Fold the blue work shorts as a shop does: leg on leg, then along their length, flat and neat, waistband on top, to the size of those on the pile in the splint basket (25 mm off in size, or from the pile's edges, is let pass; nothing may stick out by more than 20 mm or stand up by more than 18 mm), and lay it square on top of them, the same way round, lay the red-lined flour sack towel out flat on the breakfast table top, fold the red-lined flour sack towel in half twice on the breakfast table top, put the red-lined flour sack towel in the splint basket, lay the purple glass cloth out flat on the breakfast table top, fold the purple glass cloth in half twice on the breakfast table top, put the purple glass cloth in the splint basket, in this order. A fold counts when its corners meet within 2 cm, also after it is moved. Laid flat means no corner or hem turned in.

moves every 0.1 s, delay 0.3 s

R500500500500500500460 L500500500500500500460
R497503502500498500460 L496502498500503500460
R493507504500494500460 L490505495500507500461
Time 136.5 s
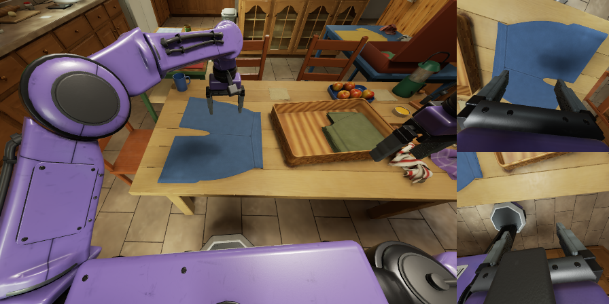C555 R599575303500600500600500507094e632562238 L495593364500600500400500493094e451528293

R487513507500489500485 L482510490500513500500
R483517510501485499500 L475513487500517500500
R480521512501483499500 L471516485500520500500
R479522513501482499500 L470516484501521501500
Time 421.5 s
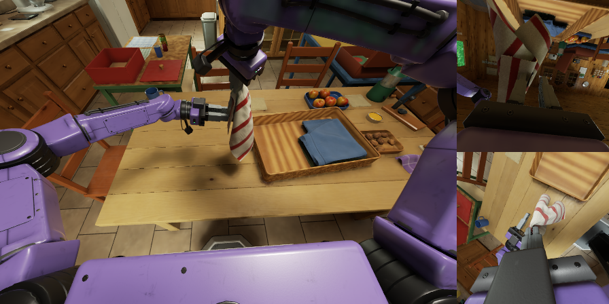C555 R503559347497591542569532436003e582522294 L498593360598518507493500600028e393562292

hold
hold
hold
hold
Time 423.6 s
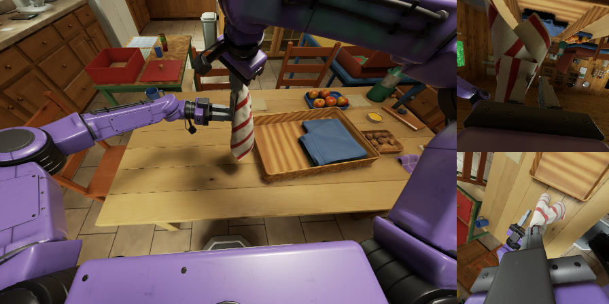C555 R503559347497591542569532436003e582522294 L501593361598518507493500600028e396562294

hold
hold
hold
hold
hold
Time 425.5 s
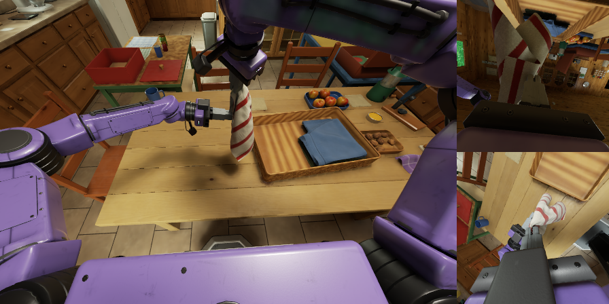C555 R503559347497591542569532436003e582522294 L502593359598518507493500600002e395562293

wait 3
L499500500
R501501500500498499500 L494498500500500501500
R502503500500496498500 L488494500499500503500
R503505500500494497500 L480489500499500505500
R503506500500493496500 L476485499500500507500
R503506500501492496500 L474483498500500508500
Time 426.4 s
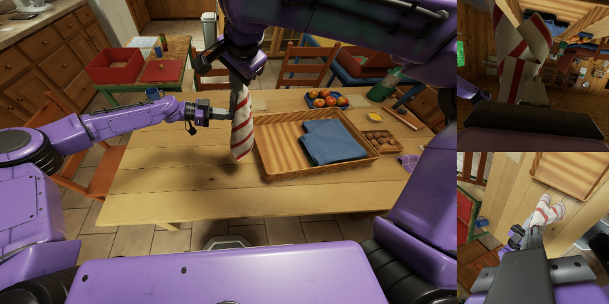C555 R503559347497591542569532436003e582522294 L501593359598518507493500600002e395562293

R504507501501490495500 L475480498500500509500
R504507501501488495500 L477479497501500511500
R505508501500487494500 L480478497502500513500
R505508501500486493500e505511506 L482478496503500515500
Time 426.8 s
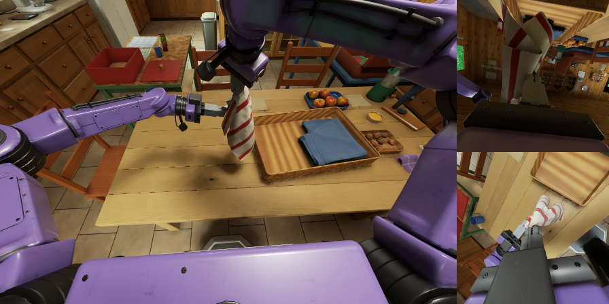C555 R504561347497591542576529442003e583524294 L493589359597525507492500600002e391556290

R505508502500485492500 L484477495504499516500
R505508503501484492500 L485475493505499516500
R505508503501484493500 L487474492505499516500
R505508502501484493500 L488473491504499515500
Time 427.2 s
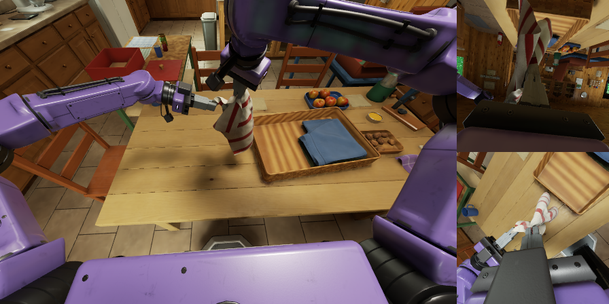C555 R506563348497591542586524454003e585526295 L486581358592538508492497600002e390545284

R505508502500485493500 L491474490504499514500
R504507502500488494500 L493478492503500512500
R503505502500492496500 L496483494503500509500
R501503501 L498491497
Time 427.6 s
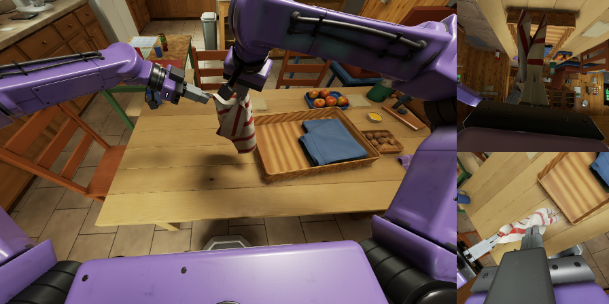C555 R507566349497590543595517472003e587529297 L481572355583554512492490599002e391534278

hold
hold
hold
hold
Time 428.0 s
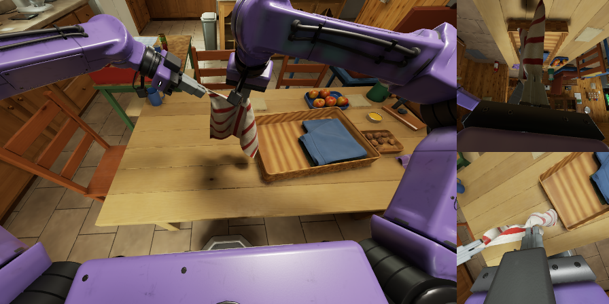C555 R509568349497591542598511483003e588531298 L479566353576564514493486599002e393527274

hold
hold
hold
hold
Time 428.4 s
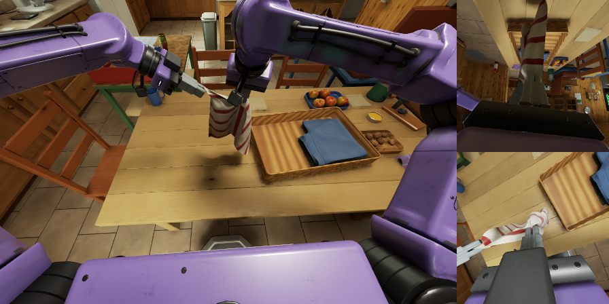C555 R509568349497591542598511483003e588531298 L479566353576564514493486599002e393527274

hold
hold
hold
hold
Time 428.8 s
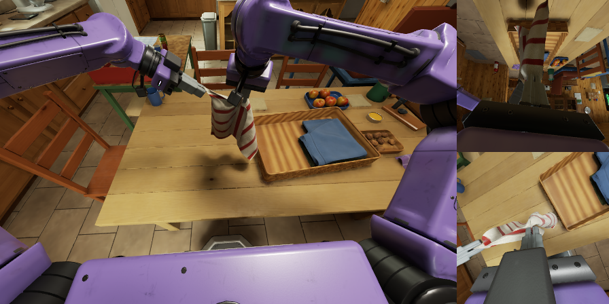C555 R508568349497591542598511483003e588531298 L479566353576564514493486599002e393527274

hold
hold
hold
hold
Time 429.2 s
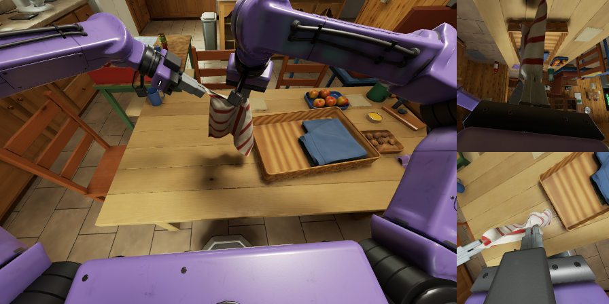C555 R508568349497591542598511483003e588531298 L479566353576564514493486599002e393527274

hold
hold
hold
hold
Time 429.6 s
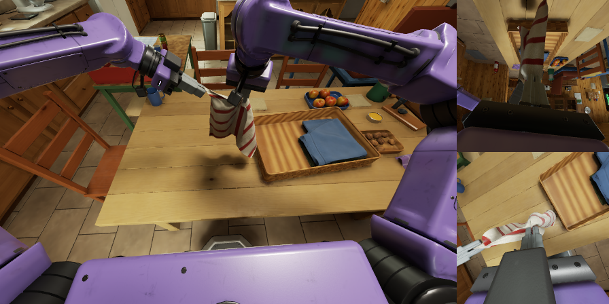C555 R508568349497591542598511483003e588531298 L479566353576564514493486599002e393527274

hold
hold
hold
hold
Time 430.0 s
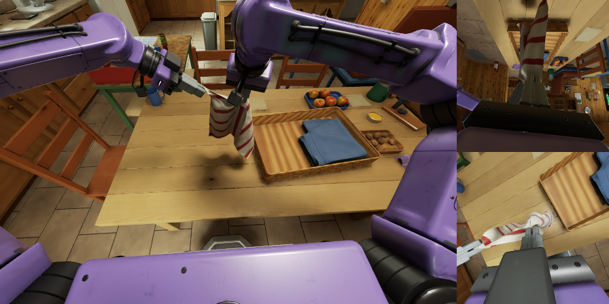C555 R508568349497591542598511483003e588531298 L479566353576564514493486599002e393527274

hold
hold
hold
hold
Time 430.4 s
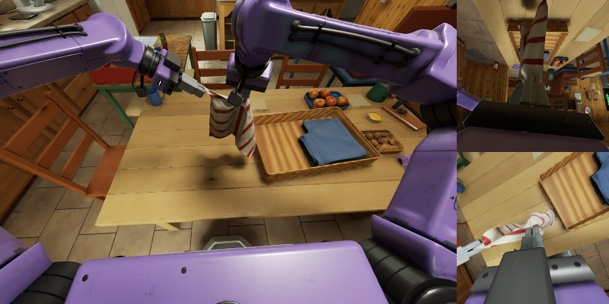C555 R509568349497591542598511483003e588531298 L479566353576564514493486599002e393527274

hold
hold
hold
hold
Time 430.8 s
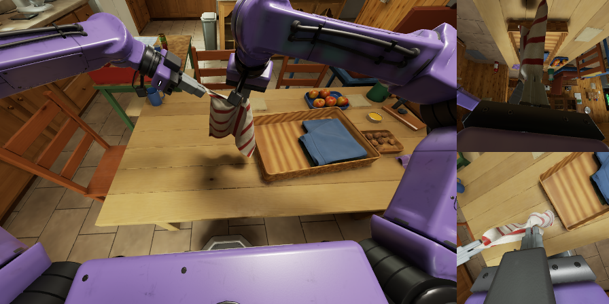C555 R509568349497591542598511483003e588531298 L479566353576564514493486599002e393527274

hold
hold
hold
hold
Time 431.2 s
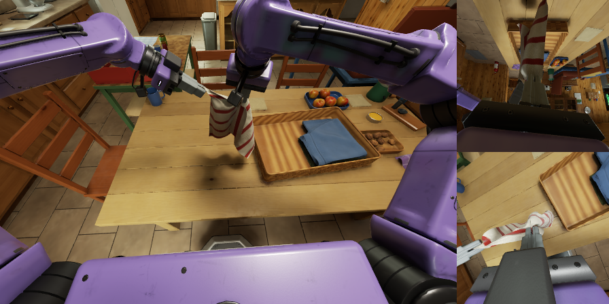C555 R508568349497591542598511483003e588531298 L479566353576564514493486599002e393527274

hold
hold
hold
hold
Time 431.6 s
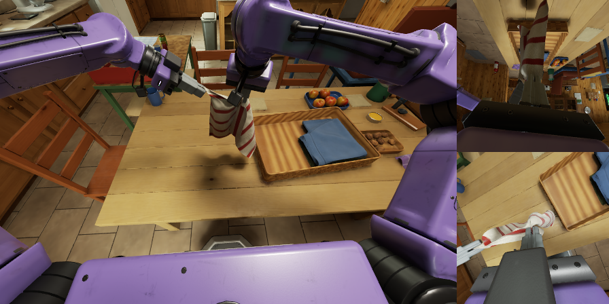C555 R508568349497591542598511483003e588531298 L479566353576564514493486599002e393527274

hold
hold
hold
hold
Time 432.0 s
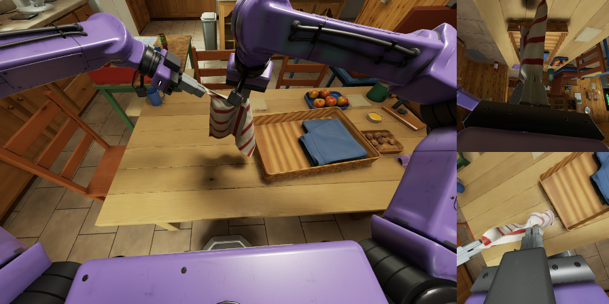C555 R509568349497591542598511483003e588531298 L479566353576564514493486599002e393527274

hold
hold
R500500500500500500535
hold
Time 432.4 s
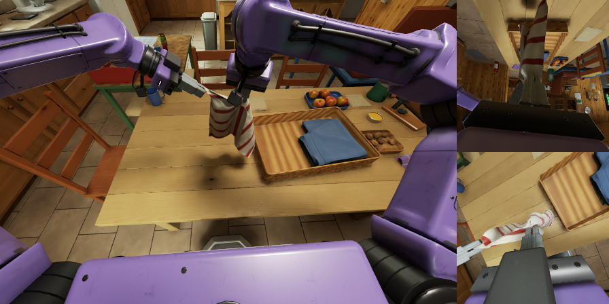C555 R509568349497591542598511483003e588531298 L479566353576564514493486599002e393527274

hold
hold
hold
hold
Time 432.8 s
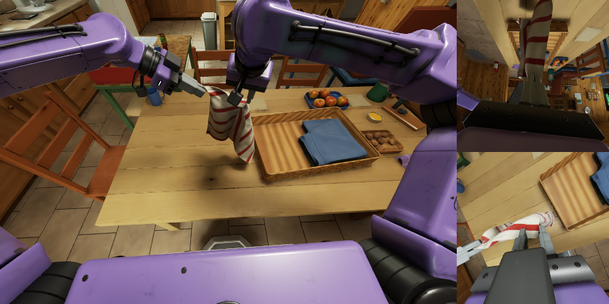C555 R508568349497591542598511483038e588531298 L479566353576564514493486599002e393527274

R503498499500498499500 L499497499500500501500
R508496499499494497500e506505501 L497493498502499505500
R515493499499489495500 L494487496504498509500
R522492499498484493500 L492481494505497513500
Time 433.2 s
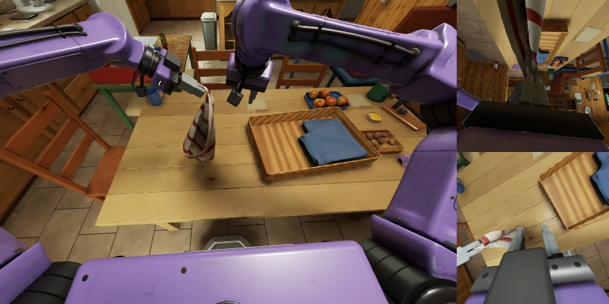C555 R509568349497591542598511483038e588531298 L479566353576564514493486599002e393527274

R525491499498482492500 L491478493506497515500
R523493499497481491500 L491478494506497516500
R518496500498480493500 L491482495506497516500
R512500501499480497500e516517500 L491485496505497513500
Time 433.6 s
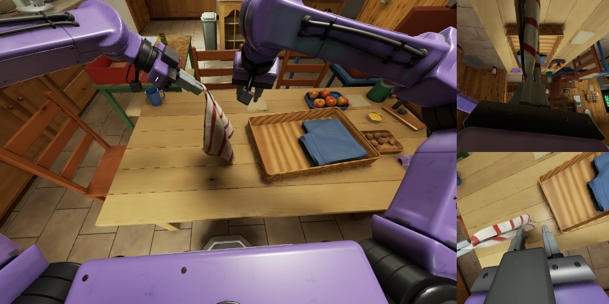C555 R512567349497591541599507491038e592533298 L478563352572568517493483598002e395523270

R509503502501479501500 L492487496504497511500
R507506502501479504500 L493488496504497509500
R506509502501479505500 L494489495503497509500
R505512501501479505500 L494489495503497509500e508492490
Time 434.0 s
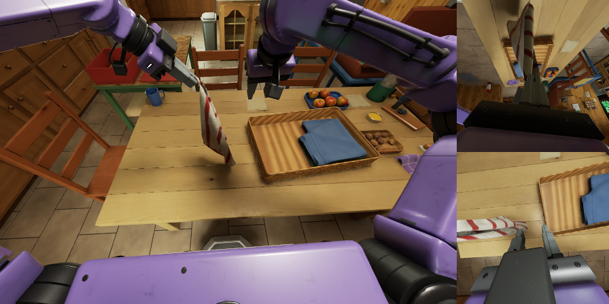C555 R519565349495592538598498518038e597536297 L474556350555579525493474596002e400515264

R504515500501479505500 L494490496503497509500e507494493
R504517500501479505500 L494491497503497509500e505495494
R503518501501479505500 L494491497503497509500e505495495
R503519501501479505500 L495492497503497509500e505495495
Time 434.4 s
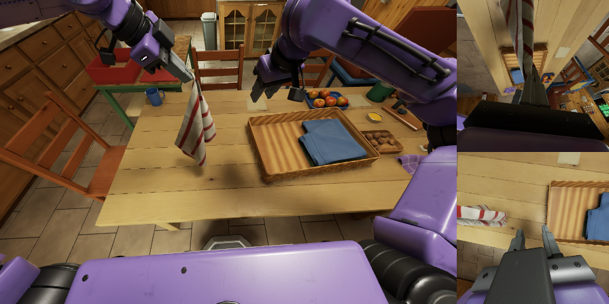C555 R522568350481591536591503542038e603545296 L472552348545584530493469595002e403511260

R502521500502479505500 L495492497503497509500e505496495
R502522499501479505500 L495492497503497508500e505496496
R501522499501478505500 L495493497503497508500e505496496
R500522499501478505500 L495493497503497509500e505496497
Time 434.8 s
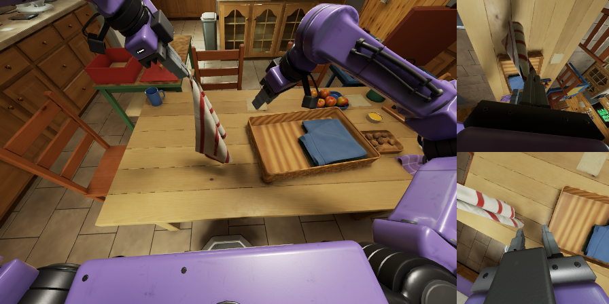C555 R523573350468590531579506562038e609554294 L470549347536587534493466594002e404509258

R499522499502479506500 L495494498503497509500e505496498
R498521499503481508500 L495494498503497508500e504497498
R496521500504483511500 L496494498502497507500e504498499
R494521500505485514500 L496494498502497506500e503499499
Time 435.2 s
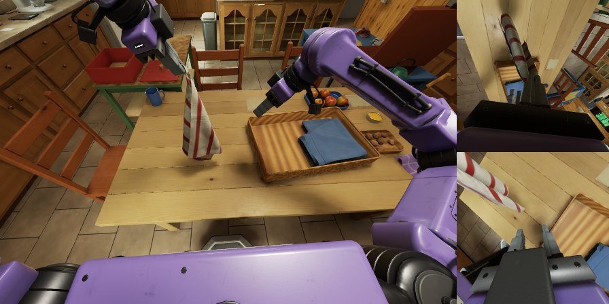C555 R523580350456587522559510580038e613562293 L468546346526589538493462592002e406508257

R492522500506487516500 L496494498502498505500e503499500
R490522499507487517500 L496495498502498505500e502499500
R489523499507487517500 L496495498502498505500e502499501
R487524499507487517500 L496495498501497506500e502499502
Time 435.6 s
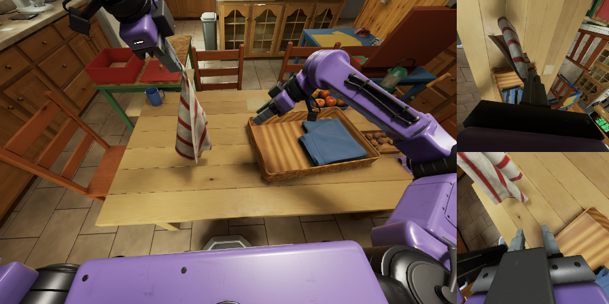C555 R522589350441580513536512593038e616569290 L466544345515589542493458591002e408507256

R487525500506488516500 L497495498501497505500e502499502
R485526499506488516500 L497495499502497506500e502499502
R485526499506487517500 L497495499502498505500e502500501
R483527498507487517500 L497496499502498505500e502500502
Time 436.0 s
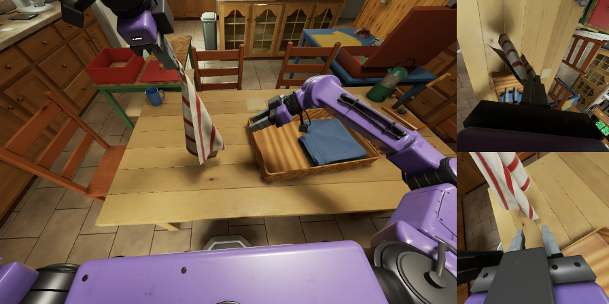C555 R519596350426567509521510597038e618577287 L465542345509589544494456590002e408507256

R484525499506489516500 L497497499501498505500e502501502
R487521499505491512500 L498498500501498504500
R492514499503494508500 L498498500e500502503
R496507499502497504500 Le498501502
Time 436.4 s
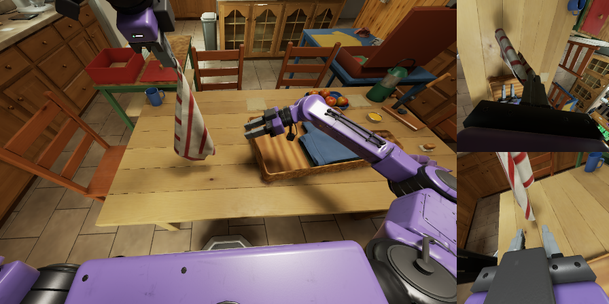C555 R513606349412548499502505600038e616587286 L464540344501589546494454589002e409507257

hold
hold
hold
hold
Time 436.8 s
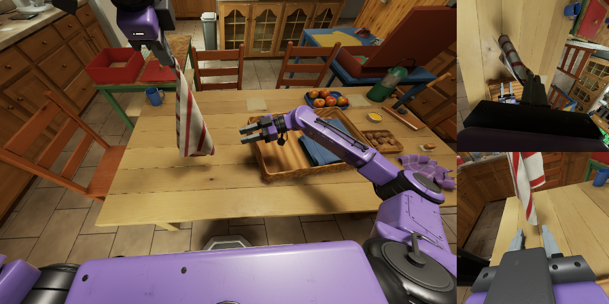C555 R510612349408538494493500600038e613593287 L463540344497588547494453588002e409507258

hold
hold
hold
hold
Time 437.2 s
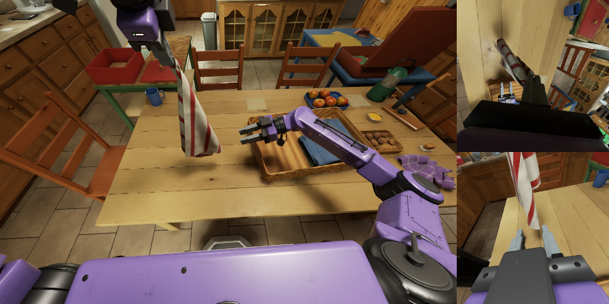C555 R510612349407537494493500600038e613593287 L463540344497588547494453588002e409507258

hold
hold
hold
hold
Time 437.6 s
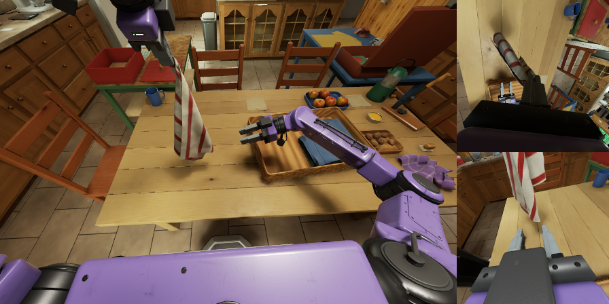C555 R510612349407537494493500600038e613593287 L463540344497588547494453588002e409507258

hold
hold
hold
hold
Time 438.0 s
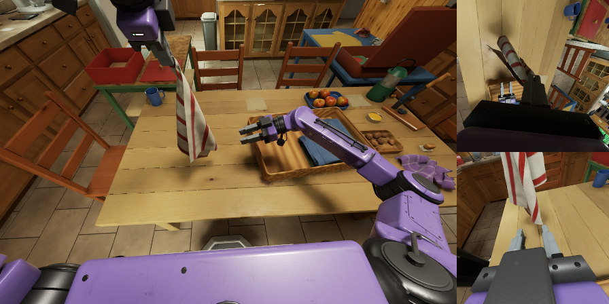C555 R510612349407537494493500600038e613593287 L463540344497588547494453588002e409507258

hold
hold
hold
hold
